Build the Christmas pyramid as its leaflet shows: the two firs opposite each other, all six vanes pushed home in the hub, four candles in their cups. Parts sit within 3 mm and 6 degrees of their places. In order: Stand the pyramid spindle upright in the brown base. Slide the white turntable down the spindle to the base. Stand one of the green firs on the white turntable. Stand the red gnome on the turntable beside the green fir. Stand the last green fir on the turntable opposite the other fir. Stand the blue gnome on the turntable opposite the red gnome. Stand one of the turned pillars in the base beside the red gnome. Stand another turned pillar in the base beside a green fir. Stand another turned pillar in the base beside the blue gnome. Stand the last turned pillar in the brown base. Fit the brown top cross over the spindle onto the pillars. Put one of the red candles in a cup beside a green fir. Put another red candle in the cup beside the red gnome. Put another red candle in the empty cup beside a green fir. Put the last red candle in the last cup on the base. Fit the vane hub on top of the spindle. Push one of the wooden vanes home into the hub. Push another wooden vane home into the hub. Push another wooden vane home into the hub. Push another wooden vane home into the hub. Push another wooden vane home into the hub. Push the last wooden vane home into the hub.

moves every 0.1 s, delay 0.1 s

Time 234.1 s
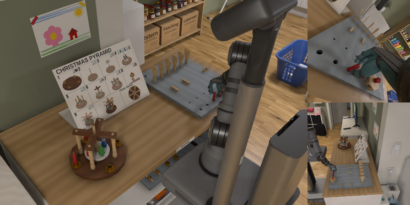C539 R579729548500600500444500583023t513521605i520558606m506557605e577630473

Rt500504500i500496500m500497500
R500500500t500506500i500493500m500495500
R500500500t500506500m500495500
Rt500506500i500493500m500495500
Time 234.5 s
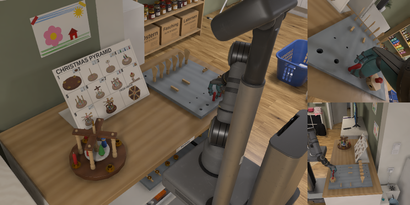C539 R579730548500600500444500583018t513524605i520555606m506555605e578631473

Rt500505500i500493500m500495500
Rt500505500i500493500m500495500
R499500500500499500500t500502500i499493499m500494500
Rt500505498i499497498m500498499
